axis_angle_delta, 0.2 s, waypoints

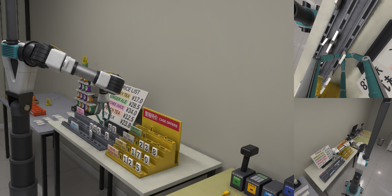R 501 -172 113, 1 0 -100, 96 -26 1, 10, tips 0 -13 200, 8 6 200, -9 6 200. Base. Camera -898 -1525 774, 79 56 -24, 59 -80 6

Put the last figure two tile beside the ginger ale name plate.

position: 0.0 0.0 0.6; gripper: 0.6; thumb: 0.0 0.1 0.0; index: 0.1 0.0 0.0; middle: 0.4 -0.3 -0.1
base: 0.0 0.0 0.0
